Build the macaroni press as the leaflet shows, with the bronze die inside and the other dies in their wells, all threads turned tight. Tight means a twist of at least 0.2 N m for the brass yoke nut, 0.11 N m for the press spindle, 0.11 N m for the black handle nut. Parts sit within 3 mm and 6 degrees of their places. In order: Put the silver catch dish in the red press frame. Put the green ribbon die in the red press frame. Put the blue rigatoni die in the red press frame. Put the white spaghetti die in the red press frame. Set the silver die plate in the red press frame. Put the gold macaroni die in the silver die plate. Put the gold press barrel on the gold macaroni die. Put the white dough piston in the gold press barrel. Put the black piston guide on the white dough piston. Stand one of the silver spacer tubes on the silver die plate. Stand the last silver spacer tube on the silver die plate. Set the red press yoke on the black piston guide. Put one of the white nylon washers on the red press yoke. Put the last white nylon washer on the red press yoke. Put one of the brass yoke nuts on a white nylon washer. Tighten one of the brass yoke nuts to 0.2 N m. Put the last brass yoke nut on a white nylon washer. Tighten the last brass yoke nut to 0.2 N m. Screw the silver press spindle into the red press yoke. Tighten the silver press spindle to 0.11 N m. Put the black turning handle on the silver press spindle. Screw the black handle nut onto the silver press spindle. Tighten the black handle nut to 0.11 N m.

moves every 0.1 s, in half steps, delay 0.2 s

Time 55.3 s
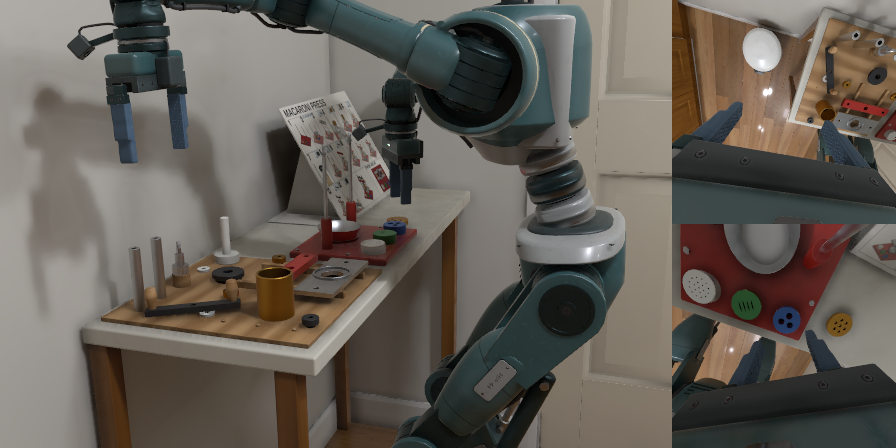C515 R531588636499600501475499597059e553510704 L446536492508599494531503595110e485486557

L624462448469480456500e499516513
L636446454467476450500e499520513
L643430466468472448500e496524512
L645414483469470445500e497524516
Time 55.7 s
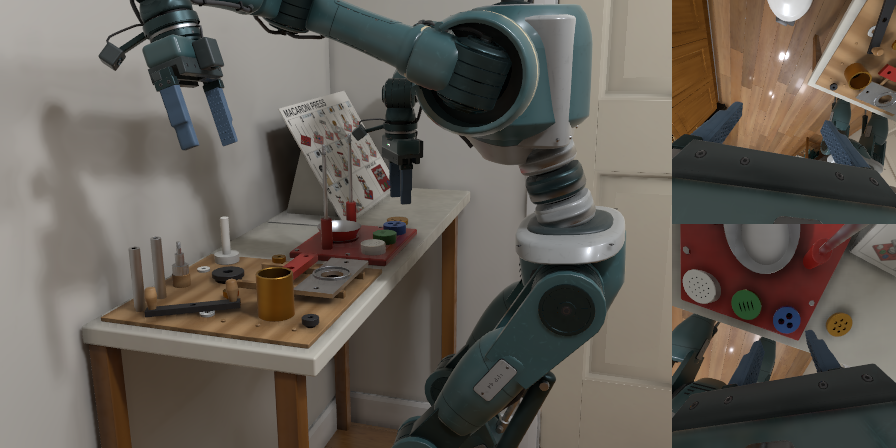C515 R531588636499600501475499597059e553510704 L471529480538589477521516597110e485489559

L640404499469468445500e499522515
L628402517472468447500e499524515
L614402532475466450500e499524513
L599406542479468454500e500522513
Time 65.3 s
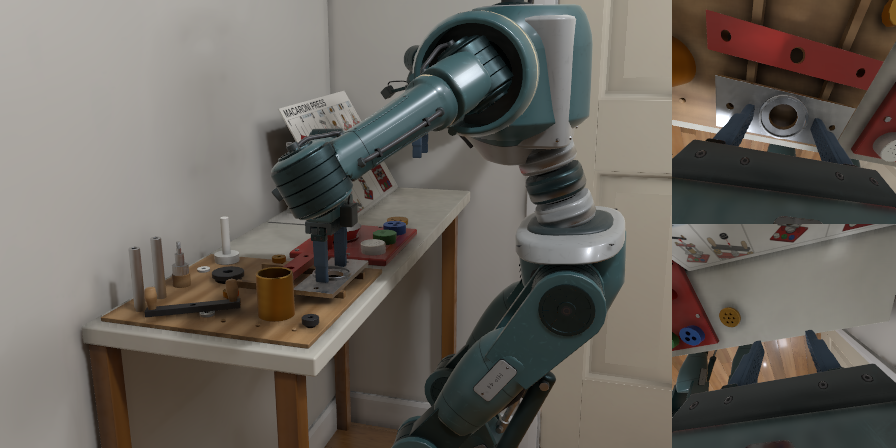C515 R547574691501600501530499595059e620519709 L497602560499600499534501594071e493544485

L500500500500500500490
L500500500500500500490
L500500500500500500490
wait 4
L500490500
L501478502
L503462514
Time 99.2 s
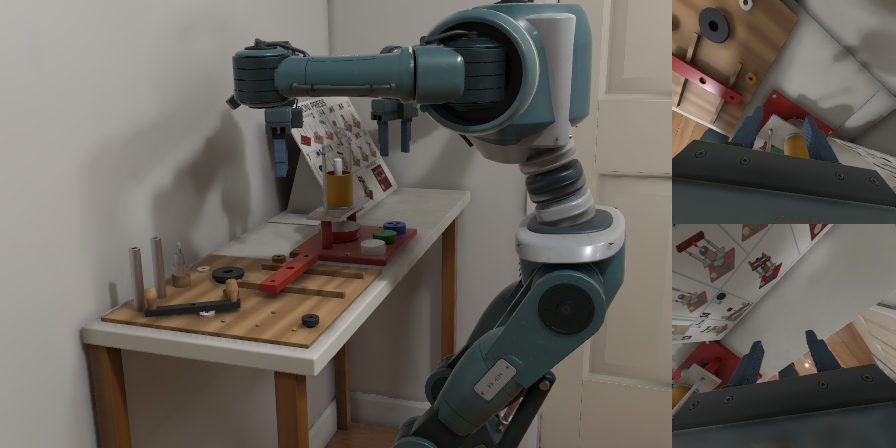C515 R533574696500600501575499566059e606514713 L469570608499600500499500600064e473517533

L456554416498510501500e506516423
L457554418498510501500
L459556419500510500500
L460558421500508500500
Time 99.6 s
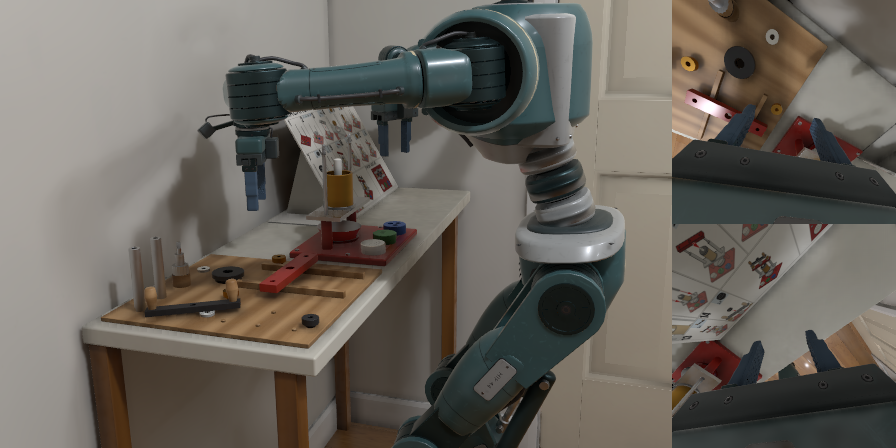C515 R533574696500600501575499566059e606514713 L459581590499600499507501600077e475521517

L465556428500508500500
L469552439500508500500
L478542459
L490528478498502501500
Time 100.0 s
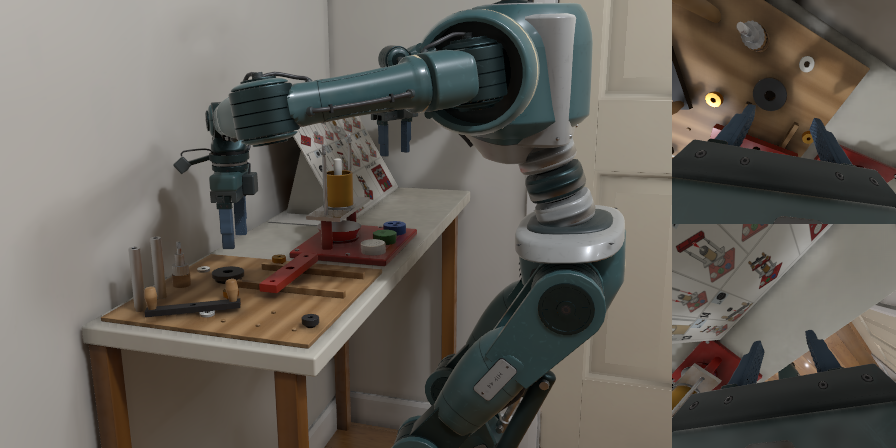C515 R533574696500600501575499566059e606514713 L451594574500600500513501599077e478526505

L495512491
hold
L500500500
hold
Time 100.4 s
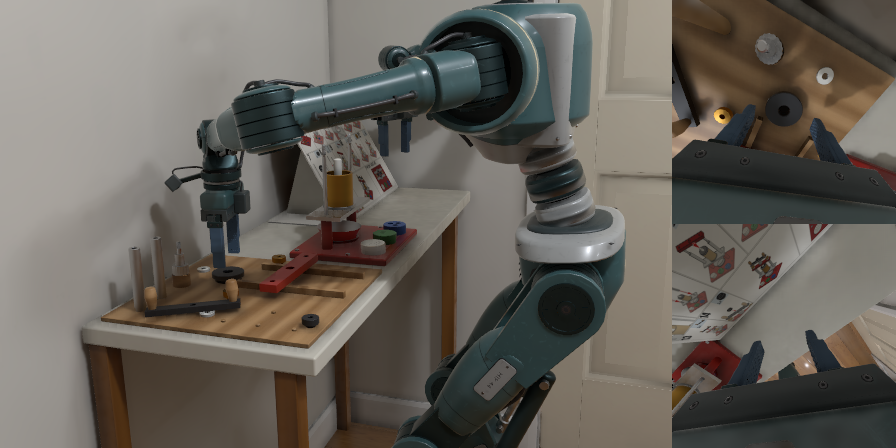C515 R533574696500600501575499566059e606514713 L450598571499600499514501599077e479527504

hold
L500506500
L500512500
L500522500502502499500
L501530502
L500526500
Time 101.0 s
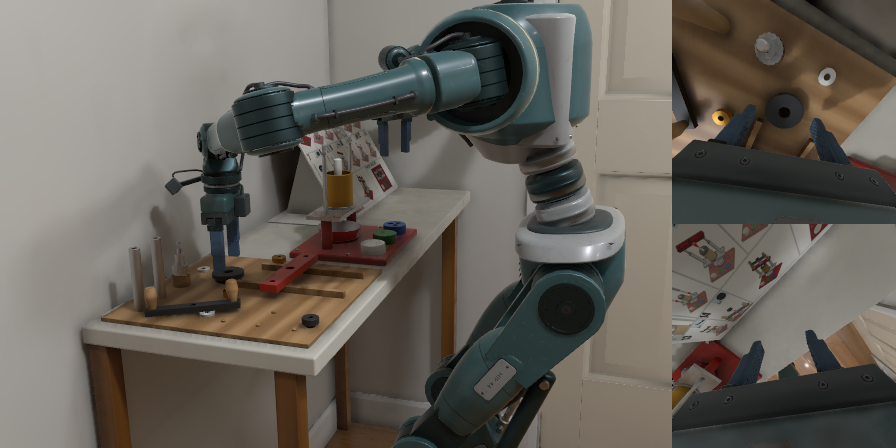C515 R533574696500600501575499566059e606514713 L450600571499600499515501599077e479528504

L500516500500500500460
L500508500501500502460
L500504500501500502460
L499502498500500500460
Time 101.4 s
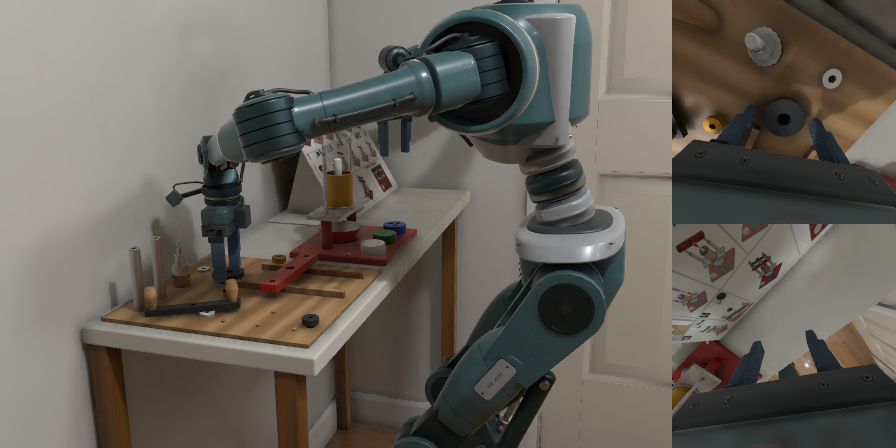C515 R533574696500600501575499566059e606514713 L450605571499600500515500599066e479530504

L499502498500500500460
L500500500500500500490
L500500500499500498490
L500500500500500500490
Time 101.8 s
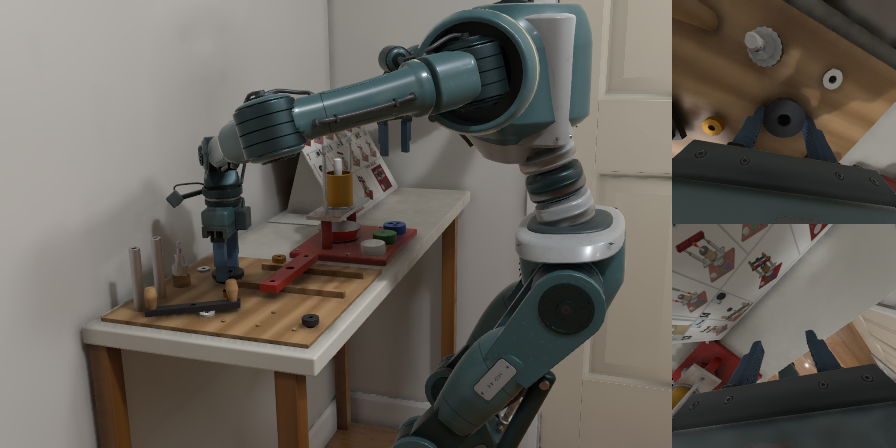C515 R533574696500600501575499566059e606514713 L450605571499600500515500599053e479530504

hold
hold
hold
L500492500
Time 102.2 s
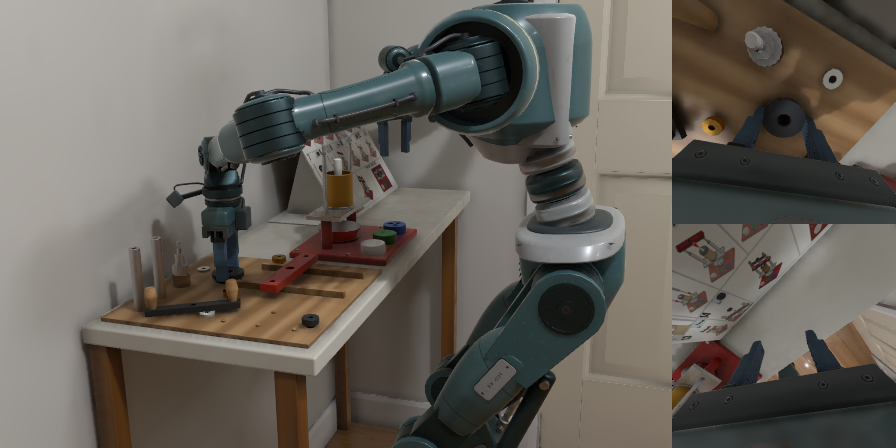C515 R533574696500600501575499566059e606514713 L450605571499600500515500599053e479530504

L501484502
L506474511
L512466521500498500500
L520452537
L528440552499498498500
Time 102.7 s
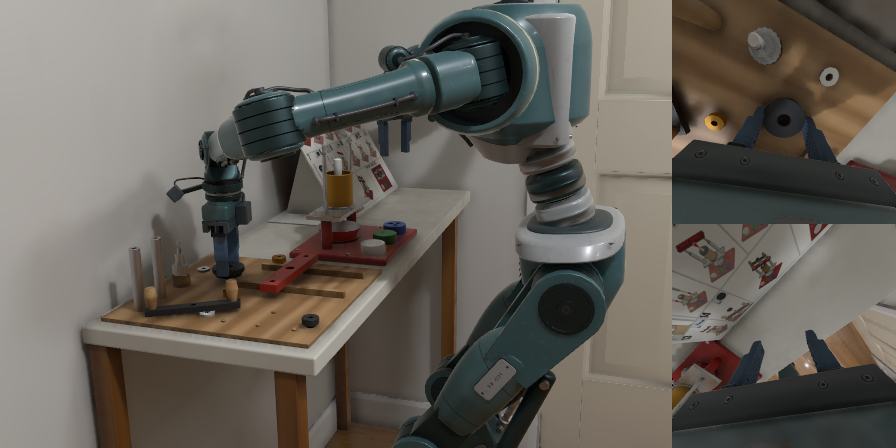C515 R533574696500600501575499566059e606514713 L451601572499600500515500599053e478528505

L534432562
L535432566498498501500
L538432569500496500500e486468554
L538434569e489466555
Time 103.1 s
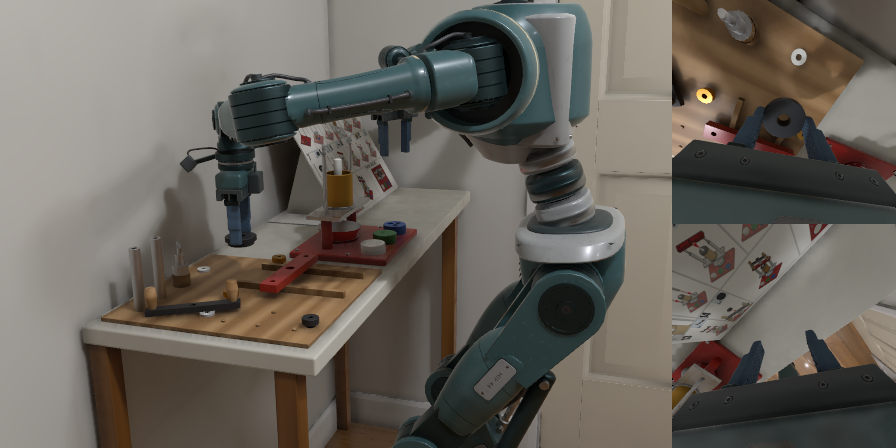C515 R533574696500600501575499566059e606514713 L457587584499600499513501599053e475523513

L541436570500498500500
L543440569500498500500
L547442570500498500500
L551444569500498500500
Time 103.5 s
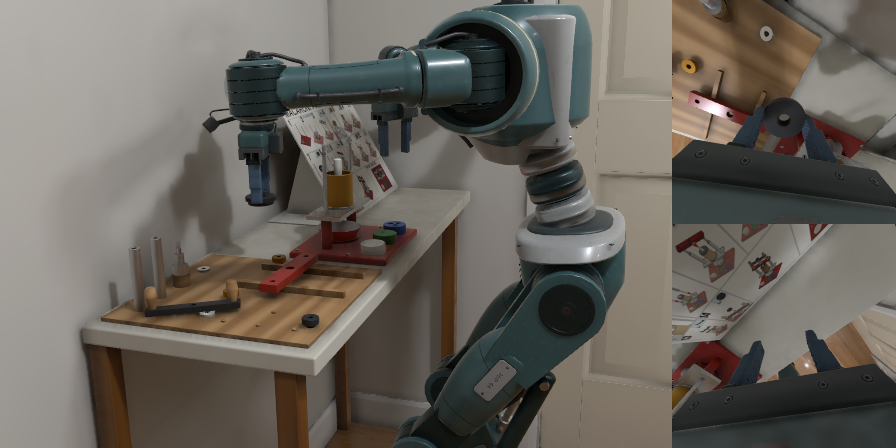C515 R533574696500600501575499566059e606515713 L466573600499600499511501599053e473516527

L555448569500498500500
L562454569500496500500
L569464564
L577474557502498499500
